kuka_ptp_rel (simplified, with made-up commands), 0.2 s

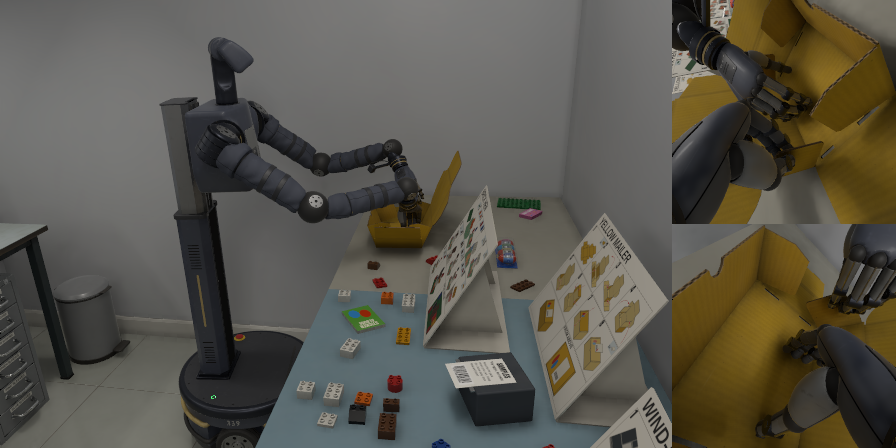R joints 54 9 -46 54 72 -72 -60, 616 -20 16, 3 1 -100, 10 99 1, 88, tips 15 -5 125, 21 98 125, 4 99 125, -13 99 122, -28 98 106. L joints 44 20 -30 75 65 -73 -81, 647 117 74, 46 -3 -89, 7 100 0, 0, tips 15 -43 122, 20 -55 124, 4 -55 123, -13 -54 121, -28 -53 109. Torso joints 684. Base. Camera 550 -1775 726, -9 93 -36, 100 8 -5

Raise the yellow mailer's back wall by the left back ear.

R: GRIP(73.4)
L: PTP_REL {A1 -2.47, A2 1.08, A3 0.30, A4 3.29, A5 -0.20, A6 1.44, A7 -0.28}
